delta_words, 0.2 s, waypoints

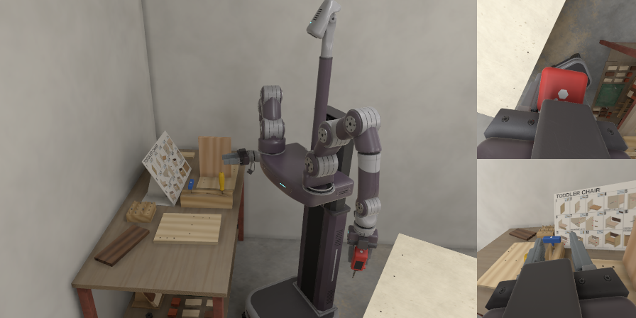R -73 913 1793, -98 3 -19, -19 0 98, 46. L 421 913 1022, 0 100 0, -97 0 24, 46. Base. Camera 1908, 0 45 89, 100 0 0

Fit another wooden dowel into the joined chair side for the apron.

R left 30 up 4 away 16 cw 1 tipright 1 L up 1 tipaway 0 close 10 B500500500
